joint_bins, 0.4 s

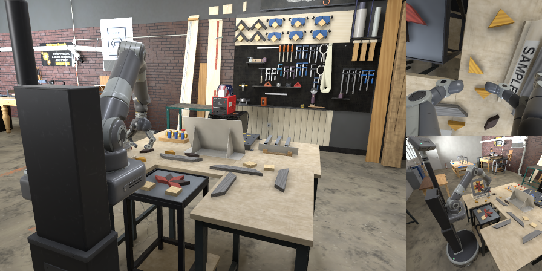R joints -14 41 14 88 -24 63 -86, 607 255 117, -5 4 -100, -13 99 4, 42, tips 0 -34 158, 30 124 157, 0 31 160, -30 123 159. Torso joints 800. Base. Camera -596 -610 543, 90 36 -24, 38 -93 1

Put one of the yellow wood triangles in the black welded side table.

141 145 147 130 110 111 53 69 128 128 128 128 128 128 128 128 128 128 128 128 128 128 128 128
